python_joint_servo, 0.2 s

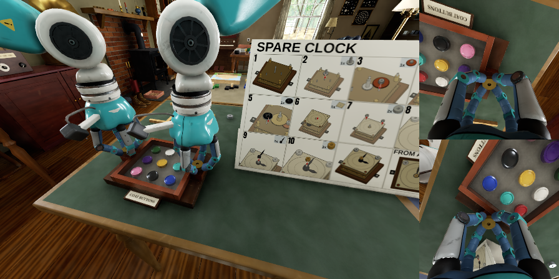R joints 98 22 -108 99 94 -55 125, 371 -25 50, -1 -1 -100, 85 -52 0, 17, tips 0 -16 123, 15 0 123, 0 15 123, -16 0 123. L joints 79 40 -89 95 -97 71 -163, 450 136 49, 0 0 -100, -58 82 0, 17, tips 0 16 120, 16 0 120, 0 -15 120, -15 0 120. Torso joints 444. Base. Head -10 37. Camera 163 -15 271, 79 -14 -60, -17 -98 0
right.servo_j([1.709, 0.378, -1.877, 1.726, 1.633, -0.967, 2.175])
right.gripper.move(0.017)
right.move_thumb(0.000, -0.016, 0.123)
right.move_index(0.015, 0.000, 0.123)
right.move_middle(0.000, 0.015, 0.123)
right.move_ring(-0.016, 0.000, 0.123)
left.servo_j([1.374, 0.695, -1.556, 1.661, -1.692, 1.235, -2.839])
left.gripper.move(0.017)
left.move_thumb(0.000, 0.016, 0.120)
left.move_index(0.016, 0.000, 0.120)
left.move_middle(0.000, -0.015, 0.120)
left.move_ring(-0.015, 0.000, 0.120)
torso.move(0.444)
base.move(0.000, 0.000, 0.000)
head.move(-0.175, 0.646)

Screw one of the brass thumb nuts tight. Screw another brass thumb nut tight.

right.servo_j([1.707, 0.379, -1.876, 1.727, 1.631, -0.966, 2.213])
right.gripper.move(0.002)
right.move_thumb(0.000, -0.006, 0.118)
right.move_index(0.002, 0.001, 0.117)
right.move_middle(0.002, 0.000, 0.115)
right.move_ring(-0.001, 0.001, 0.116)
left.servo_j([1.375, 0.696, -1.556, 1.661, -1.690, 1.235, -2.877])
left.gripper.move(0.003)
left.move_thumb(0.000, 0.009, 0.117)
left.move_index(0.003, 0.000, 0.114)
left.move_middle(0.000, -0.003, 0.114)
left.move_ring(-0.002, 0.000, 0.113)
